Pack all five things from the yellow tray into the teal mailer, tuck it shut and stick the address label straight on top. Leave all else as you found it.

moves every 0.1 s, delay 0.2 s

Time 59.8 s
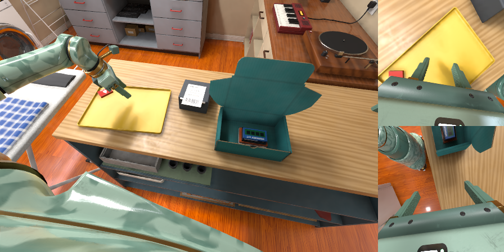C555 R607581304478597504518500598110e626557236 L430622376536591519552497415056e379561301 E522556

L461514519500493504500
L466516518500494503500
L473514515500495503500
L480511510500496503500
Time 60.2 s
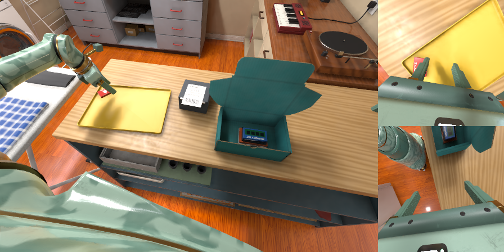C555 R607581304478597504518500598110e626557236 L411626385529593522562499421056e381563303 E522556

L490506505
L497502501500499501500
hold
hold
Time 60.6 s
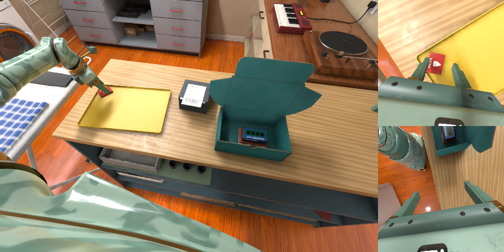C555 R607581304478597504518500598110e626557236 L402631389525594523566501425056e385565306 E522556

L498504503500500500497
L496510506500501500500
L497513505
L499513502
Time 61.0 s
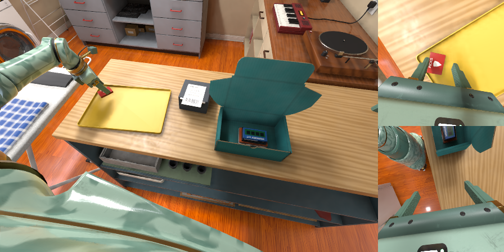C555 R607581304478597504518500598110e626557236 L402632390525594523566501425056e385566306 E522556

L499508500
hold
hold
L500499499500500500483
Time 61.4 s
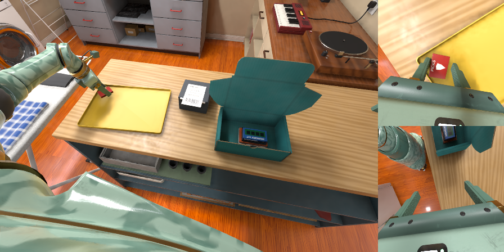C555 R607581304478597504518500598110e626557236 L401637391525594523566501424053e389568308 E522556

hold
hold
hold
hold
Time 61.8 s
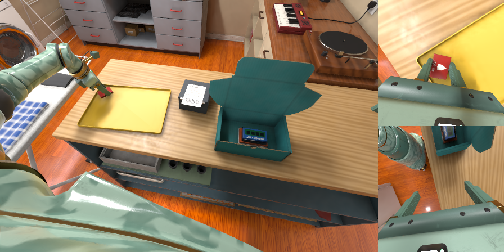C555 R607581304478597504518500598110e626557236 L401637391525594523566501424041e388568308 E522556

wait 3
L500498500
L500492500
L500485500
L500476500
L500471499
L501474499
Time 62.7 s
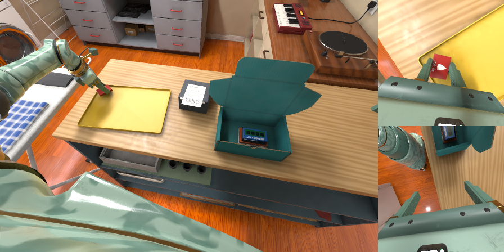C555 R607581304478597504518500598110e626557236 L401633391525594523566501424041e387567308 E522556

L500482500
L500491500
hold
hold
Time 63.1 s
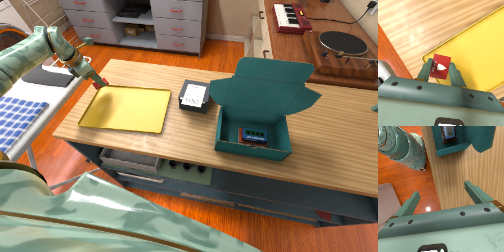C555 R607581304478597504518500598110e626557236 L401623391525594523565501424041e384562307 E522556

hold
R497498507500500500460 L509498495500501500500
R494496517500500500460e497491515 L520497489500503500500
R491493528500500500460e492490528 L532496483500506500500
R488491537500500500460 L541495478500508499500
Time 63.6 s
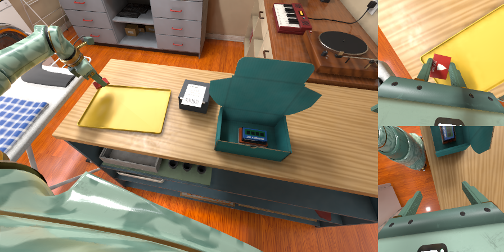C555 R606580307478597504517500598070e625555239 L405623389525594522564501423041e383561306 E522556

R486492543500500500465 L548495475500509499500
R486494546 L550494474500509499500
R487501544 L551494473499509500500e501505499
R489507539501500499500 L550494473499509500500
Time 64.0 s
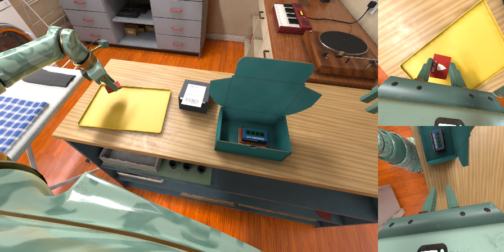C555 R601578322477597503517501598023e620553251 L421621381527594520556501417041e380560303 E522556

R493510529 L550494473499509499500
R496509519 L550493474500509499500
R498505509 L550494473500509499500
L550494473500509500500
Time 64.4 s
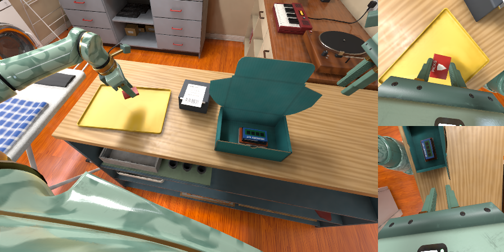C555 R597580336478597503517501599023e609552266 L442618370530594516545501411041e382562303 E522556

L550494473500508500500
L550494474500508500500
L550494474499509499500
L550494474499509499500
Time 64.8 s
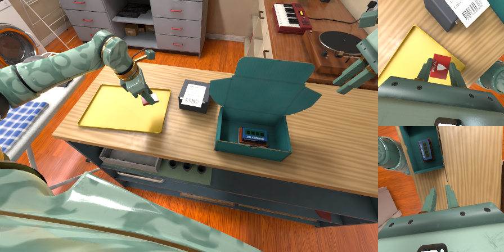C555 R597581338478597504517500598023e607552268 L463616359531594512533501406041e387566308 E522556

L549494474500509500500
L549494473500509500500
L549494473500509500500
L550494474500509499500
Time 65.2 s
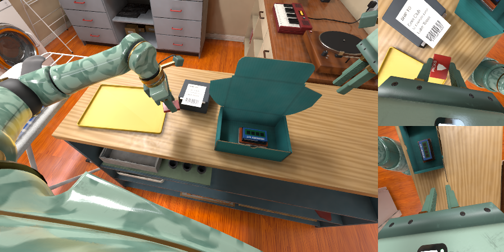C555 R597581338478597504517500598023e607552268 L484614349533594508521501402041e399571315 E522556

L551495477500509499500
L552496479500508500500e548508513
L553497483500508500500
L553498485500509500500
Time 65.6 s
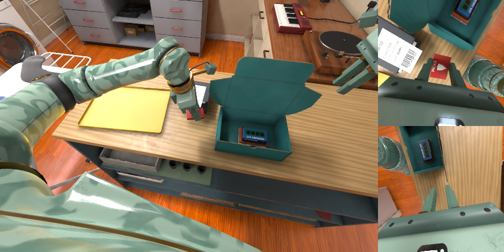C555 R597581338478597504517500598023e607552268 L506612339533594503508501400041e415575323 E522556

L554499487500509499500
L554500488500509499500e551491505
L554501489500509499500
L553502490500508499500
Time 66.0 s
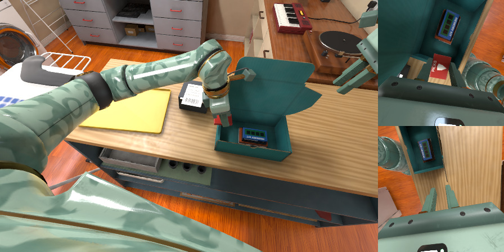C555 R597581338478597504517500598023e607552268 L529611333533594498495500400041e437575327 E522556

L549511493500507499500
L541520497500505499500
L529528502
L518532505501501500500
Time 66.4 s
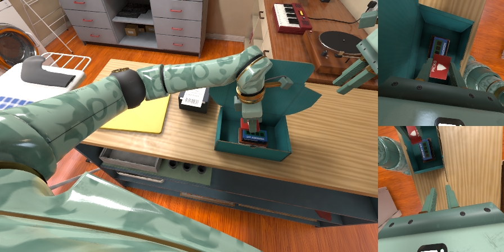C555 R597581338478597504517500598023e607553268 L550615330533594494483500401041e458572326 E522556

L508530505
L502523502e502506496
L499512501e498502500
L498504501500499499512
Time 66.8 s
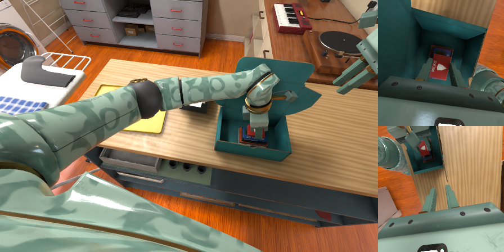C555 R597581338478597504517500598023e607553268 L557627331532594494482500402041e468576321 E522556

hold
L500500500500500500500
hold
hold
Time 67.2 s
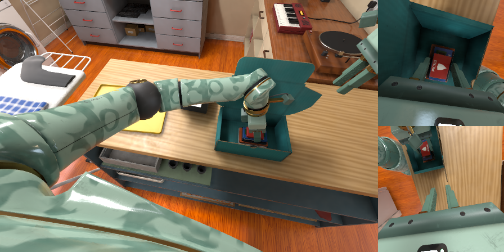C555 R597581338478597504517500598023e607552268 L557629331533594494482500402053e467576321 E522556

hold
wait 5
R496503506 L498491498
R494507512 L497480496
R492509514 L494468495
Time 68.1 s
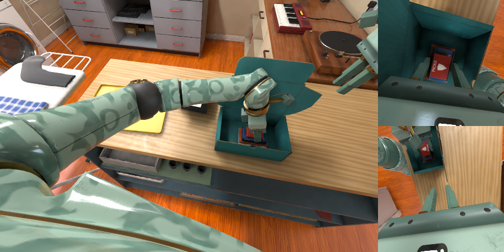C555 R597581338478597504517500598023e607552268 L557629331533594494482500402053e468576321 E522556

R493508512 L489460495500500501471
R496505507 L480457498500500502500
L471460502500500504500
L463464506501500505500
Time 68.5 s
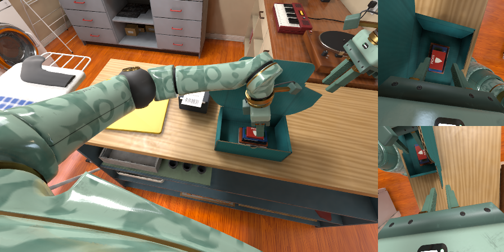C555 R594585343478597503517501598023e602553272 L554615329532594495482501402053e465571325 E522556

L459467509501500506500
R499499500500501500500 L458469510500500507500e472477511
L458469511500500507500e473477509
L458469511501500506500e472475508
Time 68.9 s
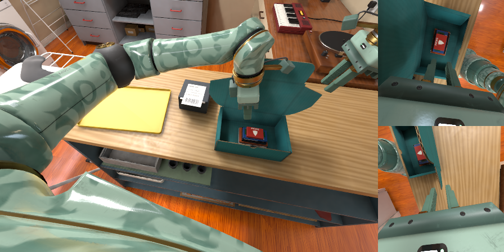C555 R594585344478597504518500598023e602553273 L538600332526596496482501402024e454561331 E522556

R500500499 L458470512501500507500e473474506
L464474521501500508500
L472480532501500508500
L485492540501500507500
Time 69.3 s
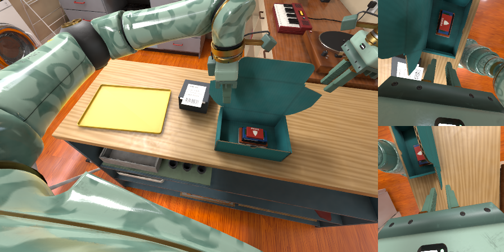C555 R594585344478597504518500598023e602554273 L521588337517598497482501402024e442551334 E522556

L497500542501500506500
L503503533501500504500
L503502523501500503500
L501502511
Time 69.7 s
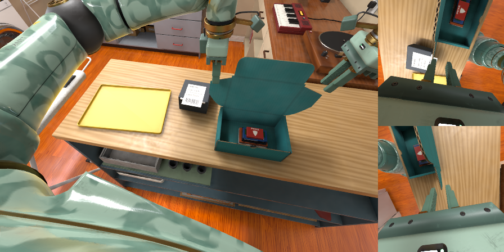C555 R594586344478597504518500598023e602554273 L516585353508600498482500402024e442543335 E522556

hold
L500500500
hold
R500500500 L500500500
R498505500 L501506499
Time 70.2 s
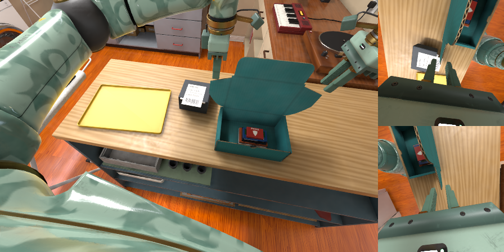C555 R594585344478597504518500598023e602554273 L517586357506600499482500402024e445541335 E522556

R496512500 L501512499
R496517500 L501517498
R496518500500500500496 L501518498500501500496
R496516500 L501517498
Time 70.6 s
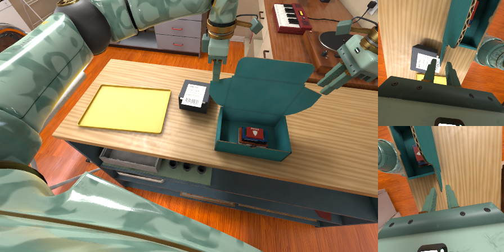C555 R593589344478597504518500598023e601555273 L517589357506600499482500402024e445543335 E522556

R496514499500500500496 L501514498500500500496
R497508499 L501507499500500500496
R499503499500500500496 L501502499500500500496
L500499499500500500496
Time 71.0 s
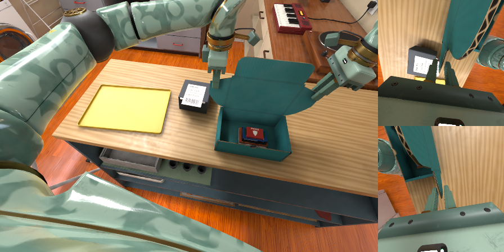C555 R591596344478597504518501598015e600560272 L518596357506600499482500402016e446547335 E522556

R500499500501500500497 L499499500500500500496
L499499500500500500497
R500499499500500500497 L500500500500500500497
hold
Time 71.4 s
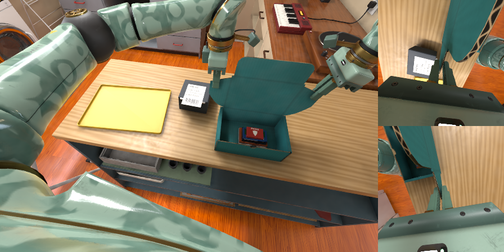C555 R591596344478597504518500598007e600560272 L518596357506600499481500402008e446547335 E522556

L500500499500500500497
hold
L500500499500499500500
R499499498500505500500 L500500497500495500500
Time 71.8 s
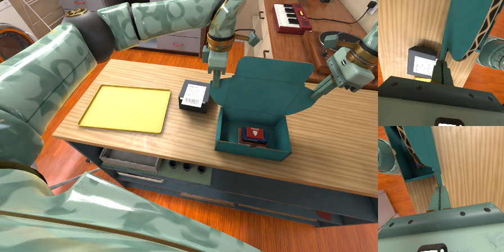C555 R591596344478597504518500598002e600560272 L518596357506600499482500402002e446547335 E522556

R498499496500510500500 L499500495501490500500
R498499494500515500500 L499500493501486500506
R497499492500518500500e510509488 L500500492500482500500e498509500
R496499492500520500500 L501500491500480500500
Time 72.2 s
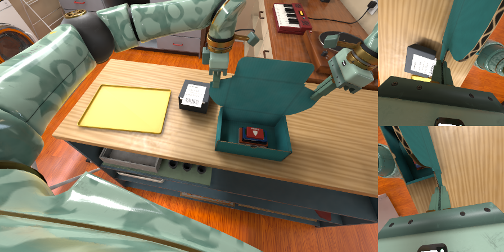C555 R591596343478597506527500596002e602561271 L518596356506600500491501400002e445547335 E522556

R495499492500520500500 L501500491500480500500
R495499492500520500500 L501500491500480499500
R494500493500520500500 L502500491500480499500
R494500493499520500500 L503499491500480500500
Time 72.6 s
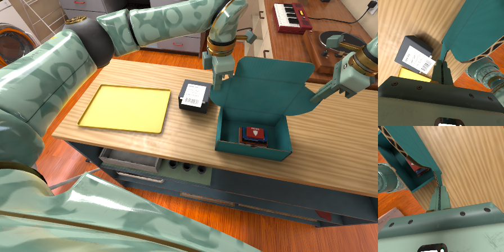C555 R590595340481597512553500585002e606564265 L518596352506600502519501402002e444550334 E522556

R493500494499520500500 L504499491500480500500
R493499494499520500500 L505499491500480500500
R492499494500520500500 L505499492500480500500
R492499495500520500500 L505499492501480500500e505499499
